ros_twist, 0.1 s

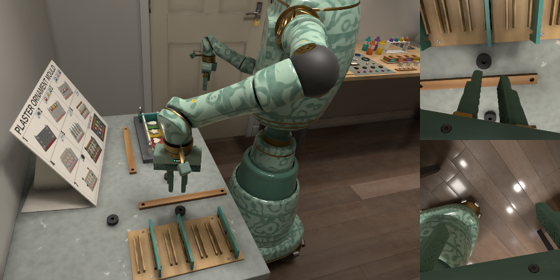R 355 -384 -9, 0 0 -100, 0 -100 0, 110. L 313 529 117, -1 0 -100, 99 14 -1, 21. Base. Camera 201 1098 679, 6 -82 -58, -99 -13 8

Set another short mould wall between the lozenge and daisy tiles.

right_twist: {linear: {x: 0.000, y: 0.000, z: 0.000}, angular: {x: 0.00, y: 0.00, z: 0.00}}
right_gripper: {position: 0.110}
left_twist: {linear: {x: -0.107, y: 0.235, z: -0.008}, angular: {x: -0.06, y: 0.02, z: 0.70}}
left_gripper: {position: 0.021}
cmd_vel: {linear: {x: 0.000, y: 0.000}, angular: {z: 0.00}}
